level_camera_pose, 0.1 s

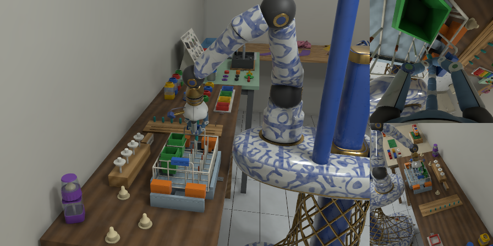R 40 555 1158, 6 95 32, 19 -32 93, 0, tips 0 -5 146, 9 4 147, -6 6 148. Base. Camera 686, 0 41 91, 100 1 0
R510639540506595532519468593000t500500500i500500500m500500500 B500500500

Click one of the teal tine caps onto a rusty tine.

R510642541506595532519468593000t500506498i491496495m510492494
